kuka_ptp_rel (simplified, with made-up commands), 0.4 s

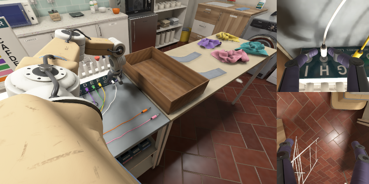R joints -29 146 23 111 -51 35 60, 365 -367 252, 0 0 -100, 0 100 0, 126, tips 0 -74 146, 0 74 147. L joints 71 76 -91 72 -67 -26 86, 308 705 45, 1 46 -89, -100 1 0, 22, tips 0 19 146, 0 -19 146. Torso joints 536. Base. Head 55 44. Camera 65 69 590, 41 59 -70, 82 -57 0

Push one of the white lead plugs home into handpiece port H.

L: PTP_REL {A1 -0.22, A2 0.36, A3 -0.01, A4 0.76, A5 0.14, A6 -0.12, A7 0.15}
